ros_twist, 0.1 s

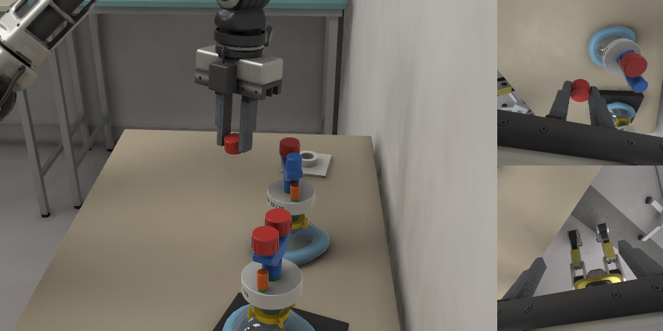R 341 19 274, 0 0 -100, 0 -100 0, 110. L 417 417 180, 4 -14 -99, 98 17 1, 27. Base. Camera 1017 -137 604, -62 60 -50, 70 71 -1

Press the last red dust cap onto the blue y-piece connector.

right_twist: {linear: {x: 0.000, y: 0.000, z: 0.000}, angular: {x: 0.00, y: 0.00, z: 0.00}}
right_gripper: {position: 0.110}
left_twist: {linear: {x: 0.186, y: 0.088, z: 0.083}, angular: {x: -0.15, y: -0.06, z: 1.09}}
left_gripper: {position: 0.000}
cmd_vel: {linear: {x: 0.000, y: 0.000}, angular: {z: 0.00}}
